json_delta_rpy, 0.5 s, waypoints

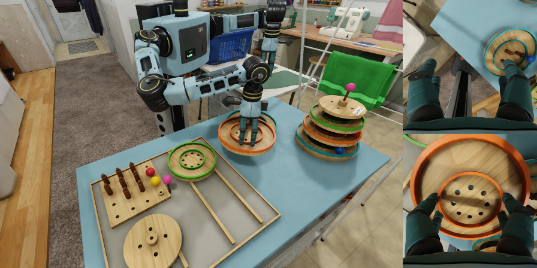R 522 -220 124, 1 0 -100, -47 88 0, 106, tips 19 -60 131, 19 62 131, -19 62 131, -19 -61 131. L 426 136 223, 0 0 -100, 41 -91 0, 112, tips 19 66 131, 19 -66 131, -19 -66 131, -19 66 131. Base. Camera 728 -740 555, -48 61 -63, 80 60 -3

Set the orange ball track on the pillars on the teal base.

{"right": {"position": {"x": -40.7, "y": 130.6, "z": 5.9}, "rotation": {"roll": 0.4, "pitch": 0.4, "yaw": -8.7}, "grip": 0.82, "thumb": {"thumb_x": -0.7, "thumb_y": 42.7, "thumb_z": -0.3}, "index": {"index_x": 0.0, "index_y": -66.3, "index_z": -7.5}, "middle": {"middle_x": 0.0, "middle_y": -65.2, "middle_z": -7.5}, "ring": {"ring_x": 0.0, "ring_y": 64.5, "ring_z": -7.8}}, "left": {"position": {"x": -0.2, "y": 0.5, "z": 0.0}, "rotation": {"roll": 0.0, "pitch": -0.1, "yaw": 0.0}}}
